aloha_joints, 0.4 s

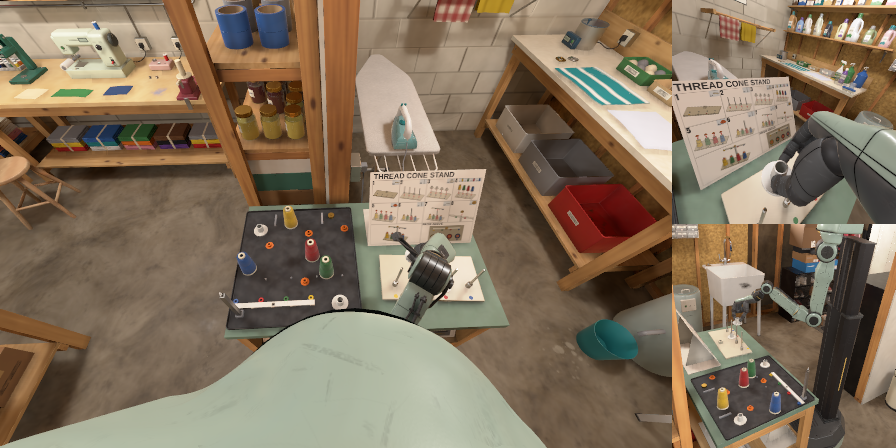R joints 24 -3 129 3 -80 30, 536 -147 1051, 31 23 -92, 70 -71 5, 8, tips 20 37 148, 21 75 149, 8 54 76, -14 51 67. Torso joints 777. Base. Head 12 54. Camera 101 15 1747, 57 12 -81, 20 -98 0
[0.414, -0.061, 2.249, 0.047, -1.403, 0.517, 0.07, 0.020, 0.037, 0.148, 0.021, 0.075, 0.149, 0.008, 0.054, 0.076, -0.014, 0.051, 0.067, 0.777, 0.000, 0.000, 0.000, 0.201, 0.949]

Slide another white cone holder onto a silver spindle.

[0.583, -0.042, 2.127, 0.176, -1.319, 0.354, 0.00, 0.021, 0.049, 0.144, 0.023, 0.064, 0.146, 0.008, 0.054, 0.076, -0.014, 0.051, 0.067, 0.777, 0.000, 0.000, 0.000, 0.200, 0.949]
